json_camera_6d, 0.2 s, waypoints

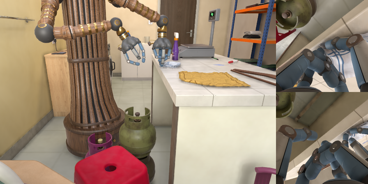R 23 -205 1253, 57 78 26, 82 -56 -14, 18, tips 0 -27 175, -26 0 110, 0 10 179, 17 0 142. L 165 -192 1308, 1 98 21, -7 -21 98, 9, tips 0 24 174, -26 0 111, 0 -5 176, 16 0 142. Camera 1072, 0 -95 -31
{"right": {"position": [0.023, -0.205, 1.253], "rotation": [-0.033, -0.294, 0.955, 0.819, -0.555, -0.143], "gripper": 0.018, "thumb": [0.000, -0.027, 0.175], "index": [-0.026, 0.000, 0.110], "middle": [0.000, 0.010, 0.179], "ring": [0.017, 0.000, 0.142]}, "left": {"position": [0.165, -0.192, 1.308], "rotation": [-0.998, 0.022, -0.063, -0.067, -0.212, 0.975], "gripper": 0.009, "thumb": [0.000, 0.024, 0.174], "index": [-0.026, 0.000, 0.111], "middle": [0.000, -0.005, 0.176], "ring": [0.016, 0.000, 0.142]}}

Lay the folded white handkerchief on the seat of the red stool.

{"right": {"position": [0.023, -0.206, 1.252], "rotation": [-0.031, -0.287, 0.957, 0.822, -0.552, -0.139], "gripper": 0.018, "thumb": [0.000, -0.028, 0.175], "index": [-0.025, 0.000, 0.113], "middle": [0.000, 0.010, 0.179], "ring": [0.022, 0.000, 0.134]}, "left": {"position": [0.164, -0.193, 1.307], "rotation": [-0.998, 0.021, -0.063, -0.066, -0.211, 0.975], "gripper": 0.012, "thumb": [0.000, 0.025, 0.175], "index": [-0.026, 0.000, 0.114], "middle": [0.000, -0.007, 0.177], "ring": [0.022, 0.000, 0.134]}}
